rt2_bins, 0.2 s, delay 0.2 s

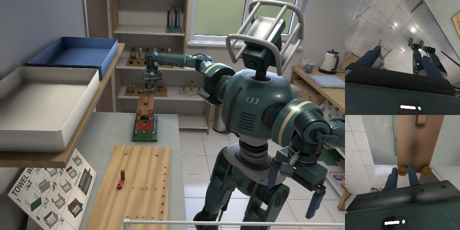R 91 -737 197, 0 0 -100, 96 -28 0, 27. L 298 388 370, 0 0 -100, 0 -100 0, 110. Base. Camera 864 690 887, -48 -74 -47, -85 53 4

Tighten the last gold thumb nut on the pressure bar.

0 128 128 128 128 128 53 254 128 128 128 128 128 128 0 128 128 128
